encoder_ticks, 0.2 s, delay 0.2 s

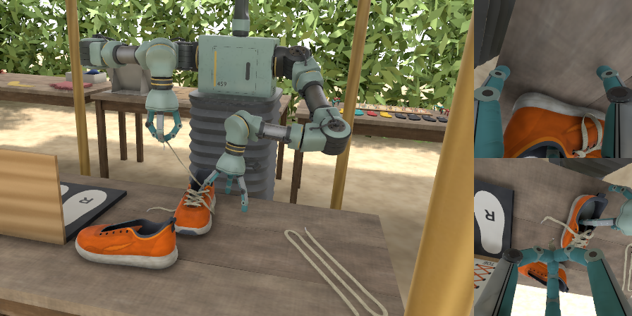R joints 93 31 -88 105 130 -113 37, 476 -117 219, 0 0 -100, 26 97 0, 0, tips 0 -6 134, 7 4 135, -6 3 135. L joints 56 28 -82 119 87 -105 5, 392 50 25, 10 -15 -98, 43 90 -9, 142, tips 0 82 146, 71 -41 147, -72 -42 147. Torso joints 391. Base. Camera 1478 313 535, -93 -19 -32, -22 97 5
3101,2397,1047,3244,3526,762,2466,0,0,-6,134,7,4,135,-6,3,135,2689,2366,1112,3397,3043,848,2102,142,0,82,146,71,-41,147,-72,-42,147,391,0,0,2048

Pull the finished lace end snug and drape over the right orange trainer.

3112,2406,1047,3242,3540,755,2460,0,0,1,130,-2,-1,128,3,-2,128,2693,2359,1105,3382,3055,841,2106,142,0,82,146,71,-41,147,-68,-37,148,391,0,0,2048
